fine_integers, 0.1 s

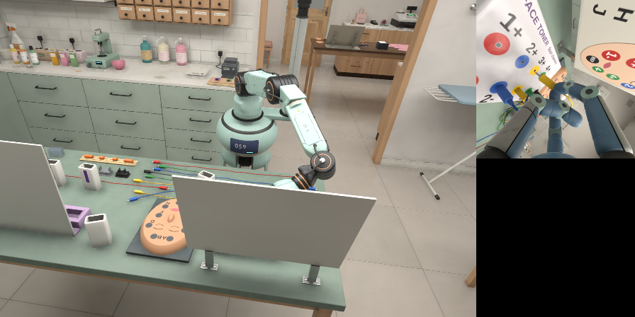R 700 99 120, 39 -73 -56, 26 -49 83, 12, tips 0 29 102, 7 2 142, -6 2 143. Base. Camera 1378 95 755, -84 -8 -54, -12 99 4
69997,9937,11951,21074,5285,2793,1197,0,2860,10213,673,219,14243,-597,194,14271,0,0,0

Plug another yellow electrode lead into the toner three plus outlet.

70030,9842,11651,21071,5290,2807,0,0,2851,10219,-229,89,13749,295,99,13804,6,5,1
